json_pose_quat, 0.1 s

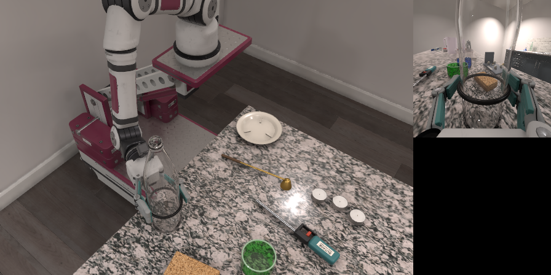R 621 -571 1000, 93 -37 -3, -37 -93 4, 86. Camera 986 -895 1752, -41 54 -74, 79 61 0
{"arm": {"position": [0.621, -0.571, 1.000], "rotation": [0.146, 0.707, -0.123, 0.681], "gripper": 0.086}}

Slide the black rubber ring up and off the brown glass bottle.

{"arm": {"position": [0.621, -0.573, 1.000], "rotation": [0.179, 0.711, -0.096, 0.673]}}
